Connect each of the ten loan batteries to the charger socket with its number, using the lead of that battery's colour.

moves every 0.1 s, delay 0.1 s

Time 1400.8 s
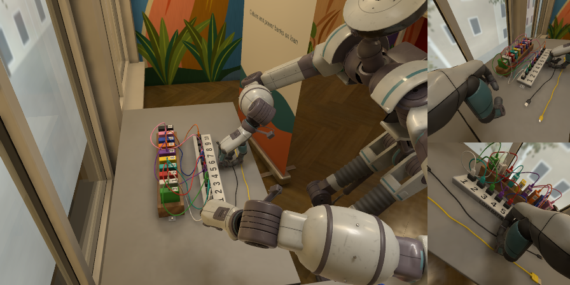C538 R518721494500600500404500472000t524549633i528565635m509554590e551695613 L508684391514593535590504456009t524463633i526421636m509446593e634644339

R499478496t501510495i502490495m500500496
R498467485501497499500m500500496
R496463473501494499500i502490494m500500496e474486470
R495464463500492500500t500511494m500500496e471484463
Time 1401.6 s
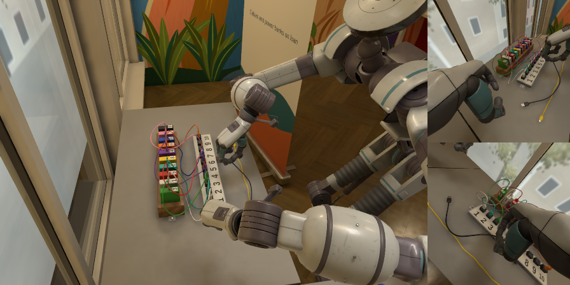C538 R514694470500600501411501454000t526549634i530564636m509554580e533684587 L508684391514593535590504456009t524463633i526421636m509446593e634644339

R493466455499490500500m500502498
R494467455499489500500
R494467455499489500500
R493467455500490500500e485472460
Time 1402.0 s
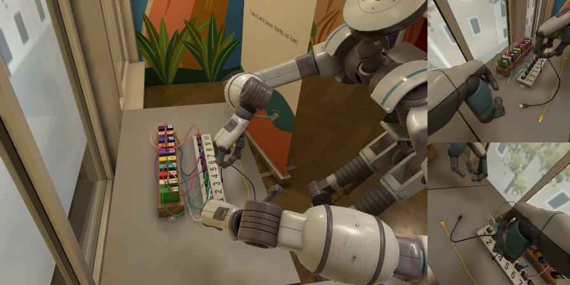C538 R512680450501600501419501441000t526549634i530564636m509556578e526675569 L508684391514593535590504456009t524463633i526421636m509446593e634644339

R493466456500490501500e483459467
R494464458499489501500e485456472
R495460462499489500500e489462471
R495455470499490500500
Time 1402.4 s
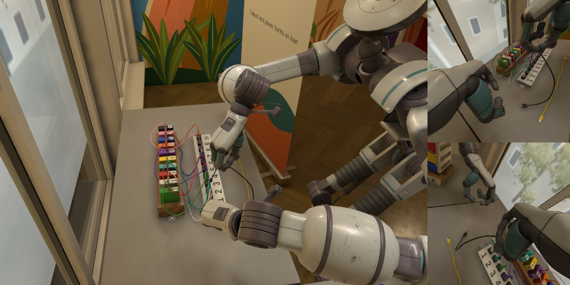C538 R509665432500600501430501429000t526549634i530564636m509556578e520658554 L508684391514593535590504456009t524463633i526421636m509446593e634644339

R496450477499491500500
R498448486499492500500
R499450493499493500500e496468489
R499457497499495500500e495460499
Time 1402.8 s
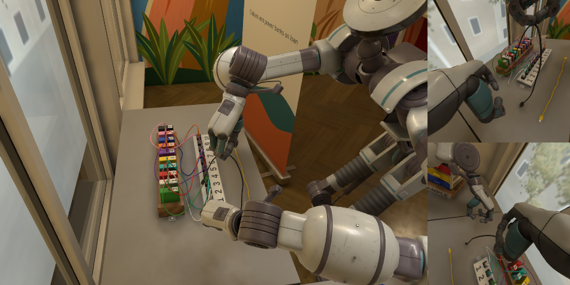C538 R508644425501600501439501421000t526549634i530564636m509556578e518644545 L508684391514593535590504456009t524463633i526421636m509446593e634644339

R499463496e496460500
R499468495e498467497 L499500504
R499471494e500477491 L499500507
R498473494 L499500510
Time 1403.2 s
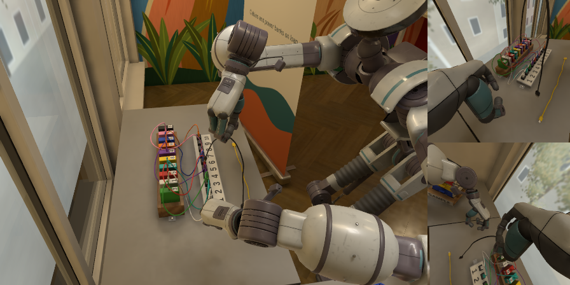C538 R508629423501600500441501419000t526549634i530564636m509556578e517630544 L508684393514593535590504456009t524463633i526421636m509446593e633644339

R498474495 L498500510
R499475495 L498500510
R499476494e502474494 L499500509
R498478494e502468500 L499500508
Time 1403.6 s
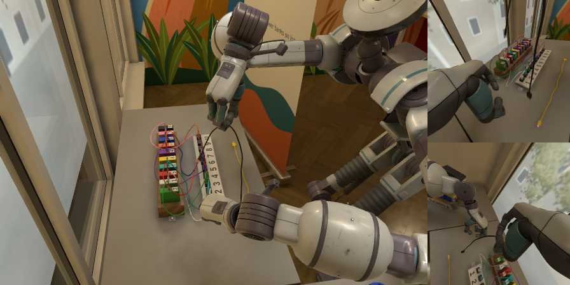C538 R507618421501600500441501420000t526549634i530564636m509556578e518621540 L507684397514593535590504456009t524463633i526421636m509446593e632644340

R499480495e502472500 L499500506
R499489497 L500501504
hold
hold
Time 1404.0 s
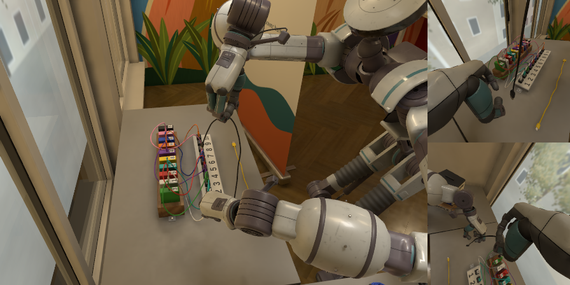C538 R506613419501600500441501420000t526549634i530564636m509556578e518614539 L507684399513593535590504456009t524463633i526421636m509446593e631645340

hold
hold
hold
hold
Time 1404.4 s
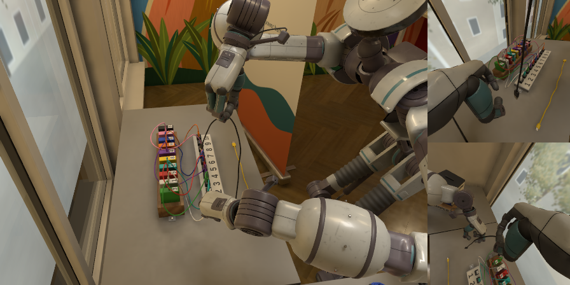C538 R506613419501600500441500420000t526549634i530564636m509556578e518614540 L507684399513593535590504456009t524463633i526421636m509446593e631645340

hold
hold
hold
hold
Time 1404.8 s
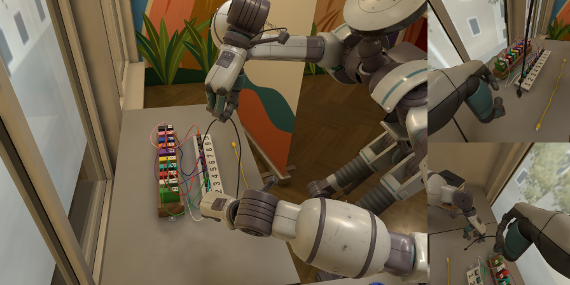C538 R506613419501600500441500420000t526549634i530564636m509556578e518614540 L507684399514593535590504456009t524463633i526421636m509446593e631645340

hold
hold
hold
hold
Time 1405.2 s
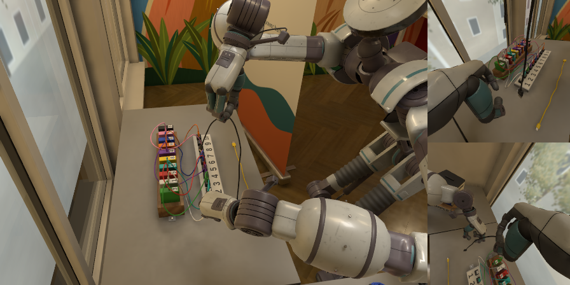C538 R506613419501600500441500420000t526549634i530564636m509556578e518614540 L507684399514593535590504456009t524463633i526421636m509446593e631645340

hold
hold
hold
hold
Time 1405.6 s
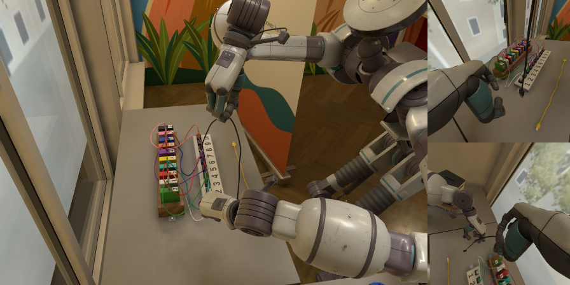C538 R506613419501600500441500420000t526549634i530564636m509556578e518614540 L507684399514593535590504456009t524463633i526421636m509446593e631645340

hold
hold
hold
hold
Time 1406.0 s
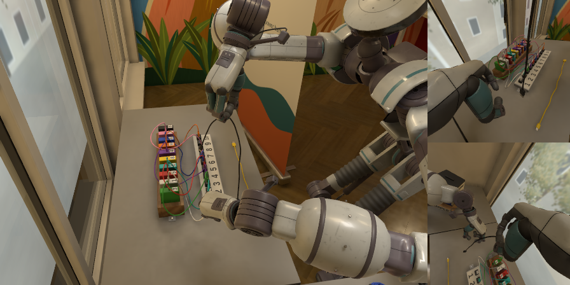C538 R506613419501600500441500420000t526549634i530564636m509556578e518614540 L507684399514593535590504456009t524463633i526421636m509446593e631645340

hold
R499500498500495500500 L499499504500506500500
R498500496500490500500 L498498508500512500500
R496500494500486500500 L496499510500517500500
R496500492500484500500 L495499511500519500500
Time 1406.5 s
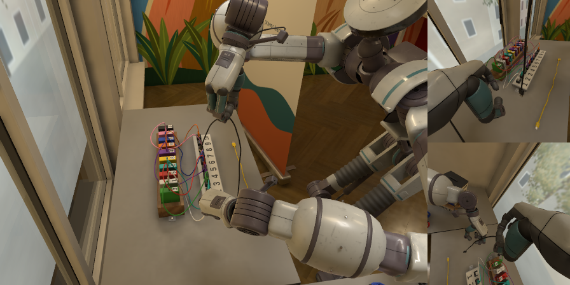C538 R506613418500600500449500414000t526549634i530564636m509556578e518616538 L507683401517593533584504446009t524463633i526421636m509446593e625647341

R497500491500483500500 L495499511500519499500
R498500492500483500500 L495499511500519499500
R498500493500483500500 L494499510500519499500
R499500493500485500500 L494499509500518500500
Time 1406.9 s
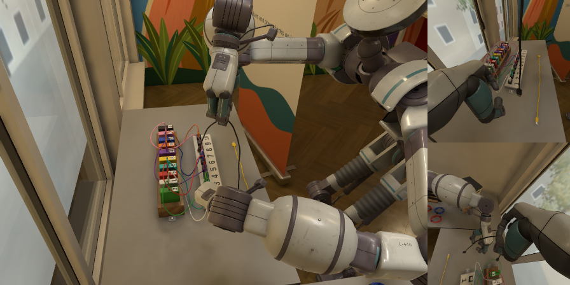C538 R505613415500600500471500404000t526549634i530564636m509556578e519618534 L505683405526593528566504425009t524463633i526421636m509446593e612652346

R499500493500488500500e502496494 L494500507500515500500e474502511
R500500495500491500500e501493499 L496500505500511499500
R501499498500495500500e501496500 L498499503500506499500
R500500500e500499501
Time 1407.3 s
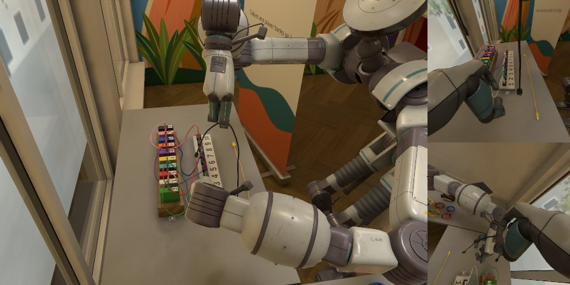C538 R504613412500600501488501401000t526549634i530565636m509556578e520616532 L503683407531592522549504413009t524463633i526421636m509446593e604652350

hold
R500502500500500500500 L501503500
hold
hold
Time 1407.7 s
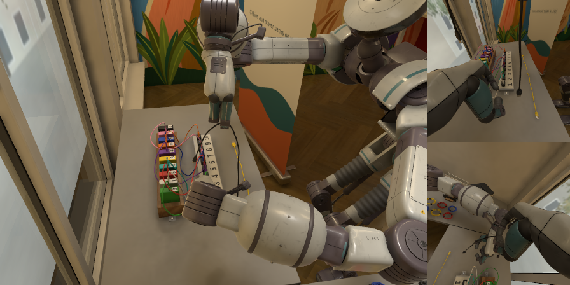C538 R504613412500600500489500401000t526549634i530565636m509556578e520616533 L503683407532592522549504413009t524463633i526421636m509446593e603653350

hold
hold
hold
hold
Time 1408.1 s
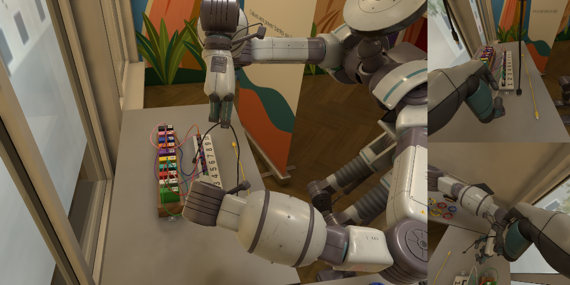C538 R504613412500600500489500401000t526549634i530565636m509556578e520616533 L503683407532592522549504413009t524463633i526421636m509446593e603653350

hold
hold
hold
L510501505500501500500
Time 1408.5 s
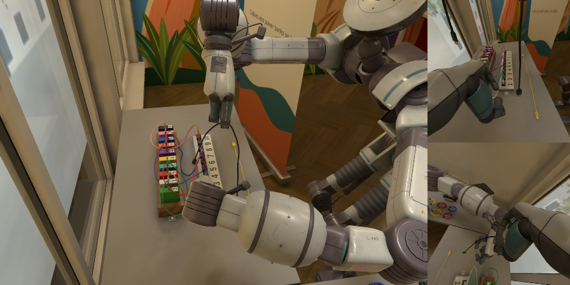C538 R504613412500600500489500401000t526549634i530565636m509556578e520616533 L503683407532592522549504413009t524463633i526421636m509446593e603653350

L520502510500502499500
L526502512
L525500511
L521500509
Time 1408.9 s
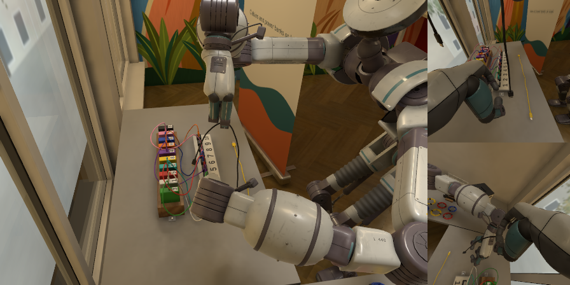C538 R504613412500600500489500401000t526549634i530565636m509556578e520616533 L511684411533592521547503412009t524463633i526421636m509446593e610653347

L515500506
L508500503501500499500
hold
hold
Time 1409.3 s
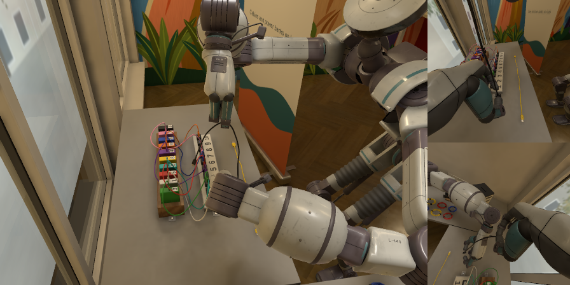C538 R504613412500600500489500401000t526549634i530565636m509556578e520616533 L517683414533592522547504412009t524463633i526421636m509446593e614653346

hold
R500500500 Lt500497500i500502500
Lt500494500i500505500
hold
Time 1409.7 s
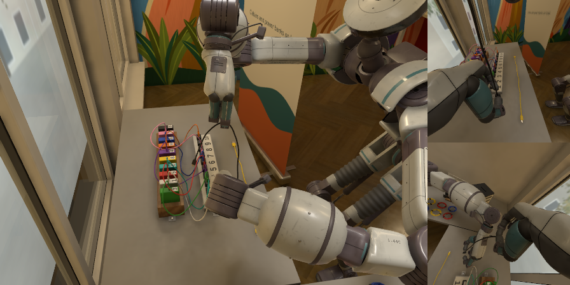C538 R504613412500600500489500401000t526549634i530564636m509556578e520616533 L517683414533592522547504412006t524461633i526422636m509446593e614653346

Li500505500
Lt500498500i501505500
Lt500498500i501505500
Lt500497500i501505500
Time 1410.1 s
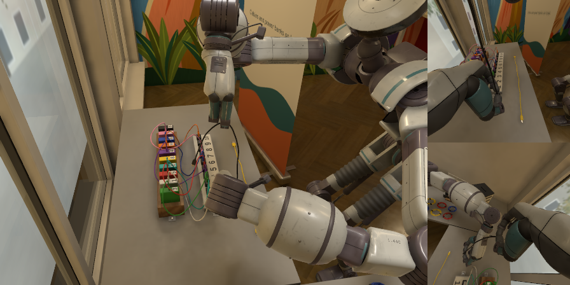C538 R504613412500600500489500401000t526549634i530565636m509556578e520616533 L517683414533592522547504412000t524457633i527429636m509446593e614653346

Lt500496500i500505500
Lt500501500i500501500
Lt501492496i501508495m500500498
Lt503483490i504516489m500501496
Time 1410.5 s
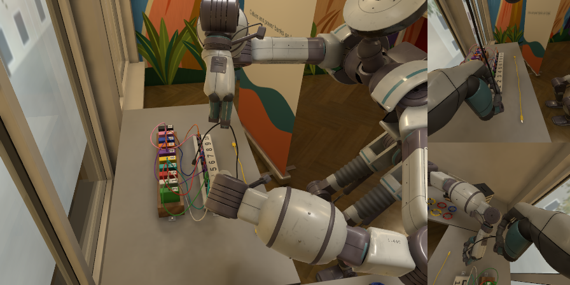C538 R504613412500600500489500401000t526549634i530565636m509556578e520616533 L517683414533592522547504412000t524456633i527432636m509446593e614653346

Lt504477486i505521485
Lm500500496
Lt504477486i505522485m500500496
Lm500500496
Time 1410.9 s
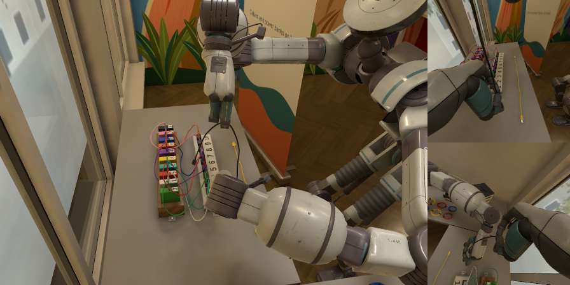C538 R504613412500600500489500401000t526549634i530565636m509556578e520616533 L517683414533592522547504412000t524454633i527432635m509446588e614653346

Lm500500496
Lm500500496
R500501501500501500500 L500499498
R499503505499506498500 L501491492499497501500m500500496e506492496
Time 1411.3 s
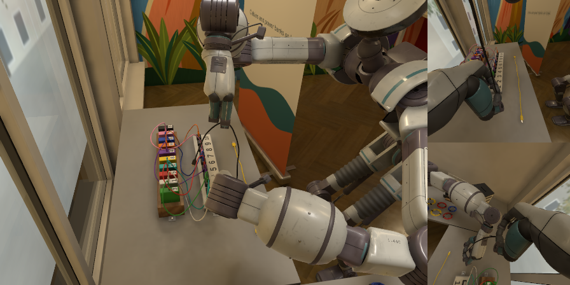C538 R504613412500600500488500401000t526549634i530565636m509556578e520616533 L517683413533592522547504412000t524454633i528432635m509446583e614653346

R498507511497511496500 L501482485497493501500e514485492
R498509516495514495500 L501474480496489501500
R499510517495516494500 L501470478496488502500m500498498
R498510517495517494500 L501469477496488502500
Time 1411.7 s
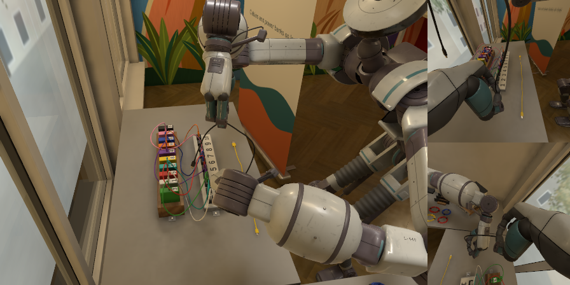C538 R504616418506600494469496405000t526549634i530565636m509556578e517622542 L517674406529593522559501419000t524454633i528432635m509446580e620646342

R498511516496517494500 L501469478496488502500
R498511516496517494500 L501469480496488502500
R498511517495516494500 L501469482496487502500
R498511518495516494500 L500468485496487501500
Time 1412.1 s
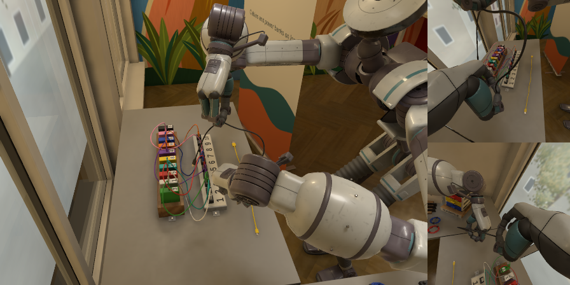C538 R503621424512598485446494416000t526549634i530565636m509556578e516629552 L517661397522595521573498431000t524454633i528432635m509444579e627640340

R498511518496517494500 L499468487496488501500e508486497
R498511517496517494500 L499469489496488502500e508485497
R498511516496517494500e500510522 L500470490495487502500
R499512516496516494500 L500469491495487502500
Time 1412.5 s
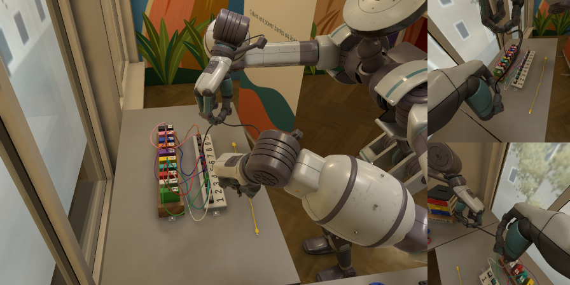C538 R503626431516595475426495433000t526549634i530565636m509556578e516634561 L516647392516597518584496446000t524454633i528432635m509444579e630634339

R499510515495516494500 L498468493496488502500
R499512512493516494500 L498469496496488502500
R500514507492515494500 L497469498496487502500
R501515502490513494500 L497469500495487502500
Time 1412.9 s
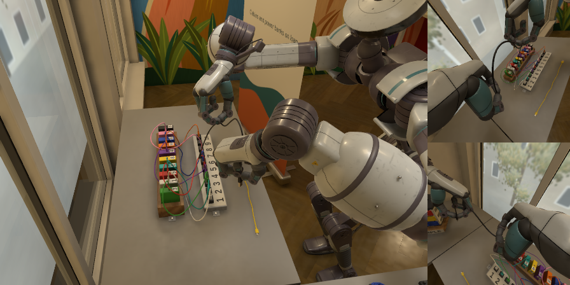C538 R502630436517591462412497452000t526549634i530565636m509556578e517642568 L515634389511598515593496463000t524454633i528432635m509444579e629631339

R502516497489512494500 L497469501495488501500
R503517492487511493500 L498469503496488501500e490488502
R503517487485509494500 L497469505496488502500
R504517482484507495500 L497469507495487502500
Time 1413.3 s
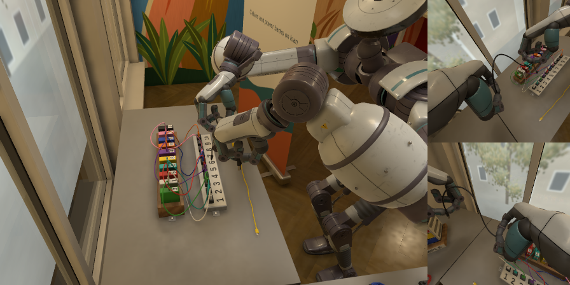C538 R503637432518580443405498468000t526549634i530565636m509556578e519655569 L514621390506599511598496481000t524454633i528432635m509444579e624626340

R505518479483506495500 L496469508495487502500
R505518478483506495500e514543493 L496469510496488502500
R504518478483506495500e516542492 L496470512496488502500
R505518478483505496500 L496471513495488501500
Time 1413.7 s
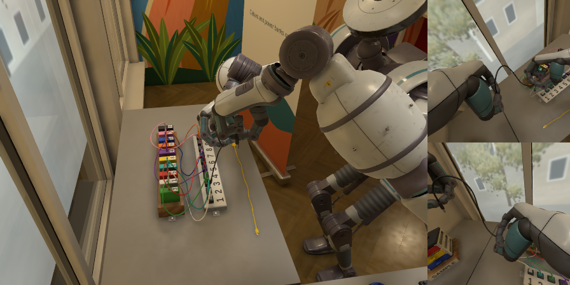C538 R505643422517563424403498477000t526549634i530564636m509556578e525673566 L512608394502600505600498500000t524454633i528432635m509444579e615621342

R505518478483505496500 L496473513496489501500
R504515481485505496500 L496477512497491501500
R504512485488504497500 L497482510497493501500
R503507492 L499490506498496501500
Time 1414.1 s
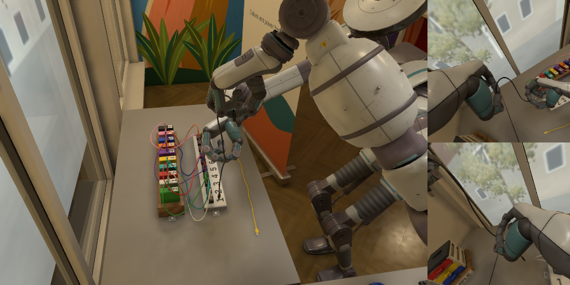C538 R507649413515544412401500484000t526549634i530564636m509556578e533690561 L510598399500600501599500514000t524454633i528432635m509444579e606615346

R501503497498501500500
hold
hold
hold
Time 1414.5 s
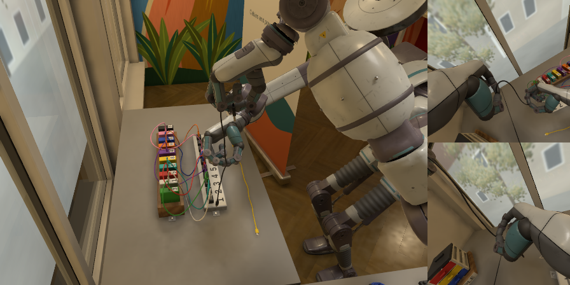C538 R507649413514543411401500484000t526549634i530564636m509556578e534691560 L511597399500600500599500515000t524454633i528432635m509444579e606614347

Rt500508495i500493495m500499502
Rt499500497i498501497m500499506
Rt498491499i497511499m500499508
Rt499489500i497514500m500498510
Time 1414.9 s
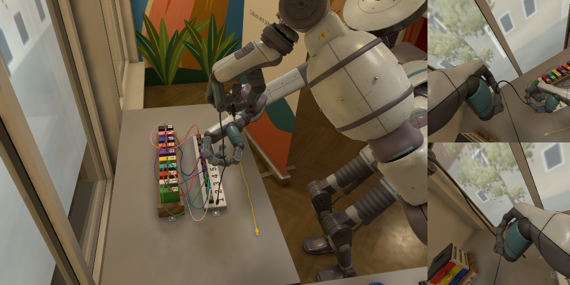C538 R507649413514543411401500484000t525547632i528567634m509555584e534691560 L510597399500600500599500515000t524454633i528432635m509444579e606614347

Rt499489501i497513501m500499509
Rt500495501m500500506
Rt500498500i499502500
hold
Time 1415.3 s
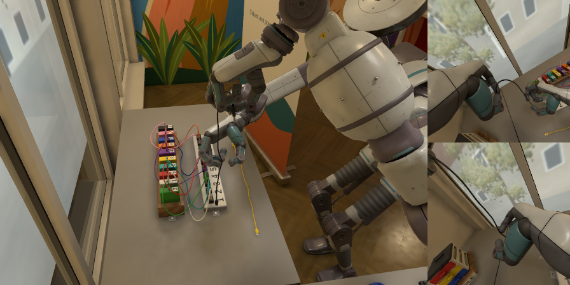C538 R507649413514543411401500484009t524537633i526580635m509554592e534691560 L510597399500600500599500515000t524454633i528432635m509444579e606614347

hold
hold
R498496509e498497509
R496490524e496493522
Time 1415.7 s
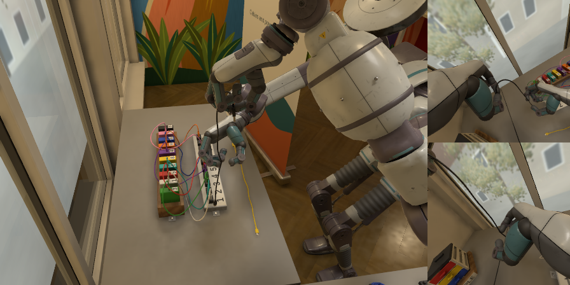C538 R507649414514543411401500484009t524537633i526580635m509554593e534691561 L510597399500600500599500515000t524454633i528432635m509444579e606615347

R494493533504499501500e494487530
R492505532510498503500e492481532
R492519522515497504500
R493530509518496505500
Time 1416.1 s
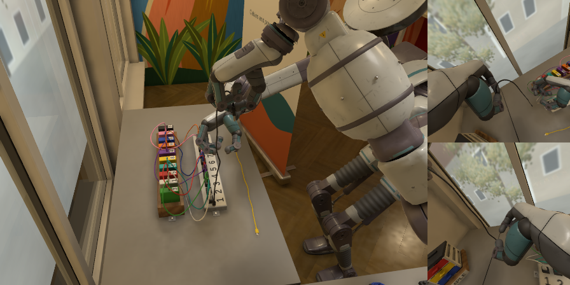C538 R504651426514554417402498482009t524537633i526580635m509554593e531684573 L511597400500600500599500515000t524454633i528432635m509444579e606614347

R494535501519496505500
R494536500519496505500e490481500
R494535501519496505500e490481498
R495535501518496506500e491483495
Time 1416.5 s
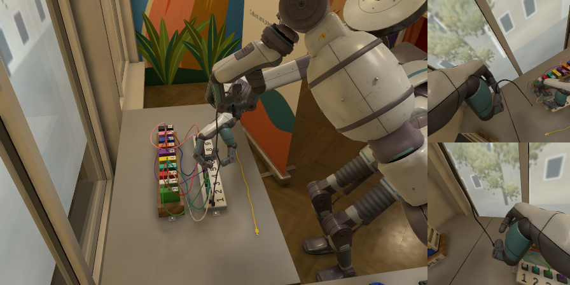C538 R502667428513575435403496475009t524537633i526580635m509554593e527677574 L510597399500600500599500515000t524454633i528432635m509444579e606615347

R495535500518496506500e493485492
R495534499518496505500e493486490
R496529499515497504500e494488489
R497524500512498503500
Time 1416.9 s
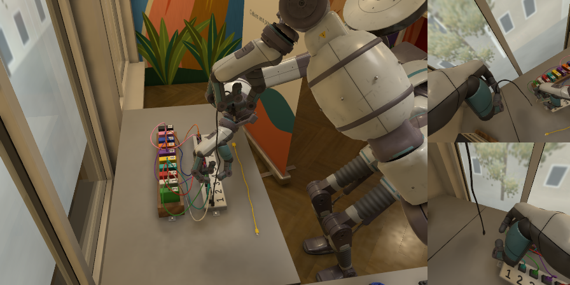C538 R500682428510589456405496469009t524537633i526580635m509554593e525672570 L511597399500600500599500515000t524454633i528432635m509444579e606615347

R498515500508499503500
hold
hold
hold
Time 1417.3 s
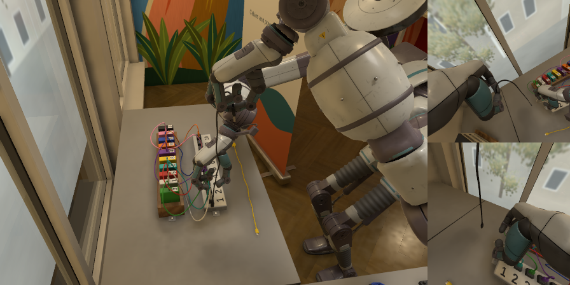C538 R499686429508592463405496468009t524537633i526580635m509554593e524670568 L510597399500600500599500515000t524454633i528432635m509444579e605615347

hold
R494500496500495500500 L498500498500504500500
R488501491500490500500 L496500496500508500500
R484501487500486499500 L494500495500511500500
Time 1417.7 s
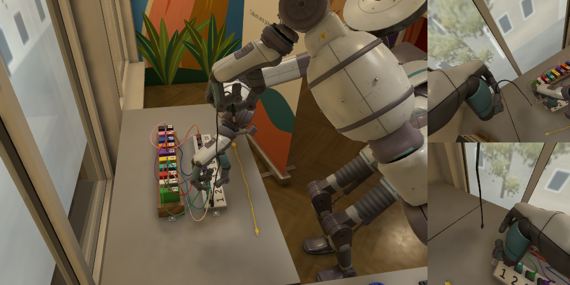C538 R497686427511592463408495461009t524537633i526580635m509554593e524670568 L510597399500600500600500510000t524454633i528432635m509444579e606615347

R483502486500484499500 L493500494500513500500
R483501487500484500500 L493500494500514500500
R484500488500484500500e496489492 L493500495500515500500
R486499489499483500500 L493500496501515500500
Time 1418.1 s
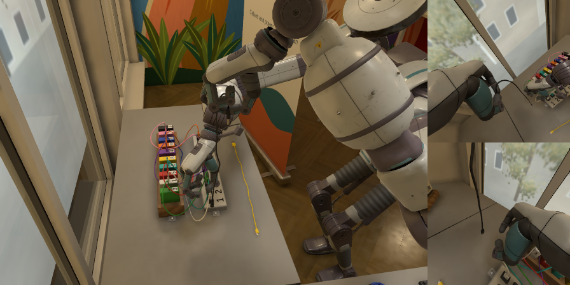C538 R491687421520593468420497441009t524537633i526580635m509554593e522666564 L507597396500600500599500489000t524454633i528432635m509444579e605617347

R487500490499483500500 L493500496501514500500
R489501492499484500500 L493500496500513500500e497500501
R491500493499486500500 L494500497500511500500
R494499495499489500500 L495500498500509500500
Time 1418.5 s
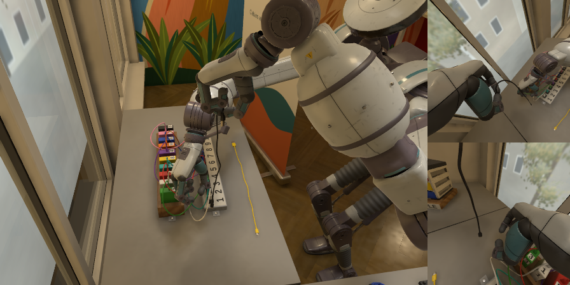C538 R486687418527592473436496423009t524537633i526580635m509554593e521663559 L504597395500600500595500470000t524454633i528432635m509444579e604617347

R496499497500491500500 L496500498500507500500
L498500499500504500500
hold
R501501500
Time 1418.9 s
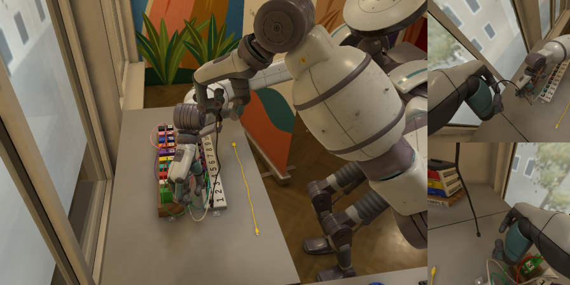C538 R485686417529592475442496418009t524537633i526580635m509554593e521663557 L503597394500600500593500464000t524454633i528432635m509444579e602618348

hold
hold
hold
hold
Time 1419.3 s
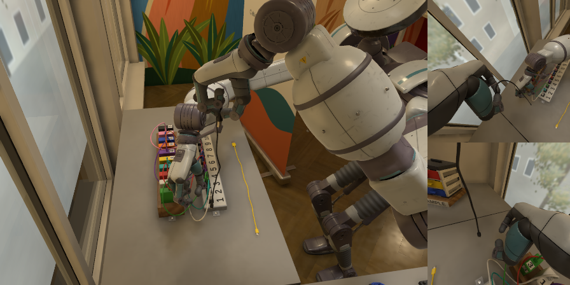C538 R485687417529592475442496418009t524537633i526580635m509554593e521663557 L503597394500600500593500464000t524454633i528432635m509444579e602618348

hold
hold
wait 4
R509499493501497502500
R519499486502494504500
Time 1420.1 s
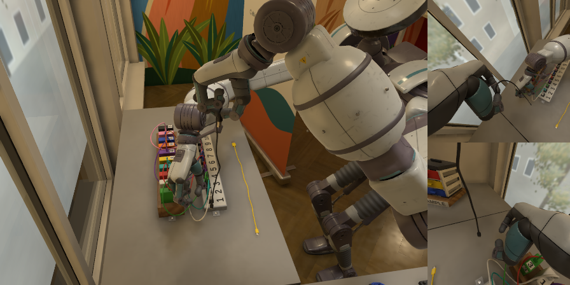C538 R485687417529592475442496418009t524537633i526580635m509554593e521663556 L503597394500600500593500464000t524454633i528432636m509444579e602618348

R525500483502495505500
R524500486502497504500e499496493
R521500490e499497495
R514500494500499500500e500499497
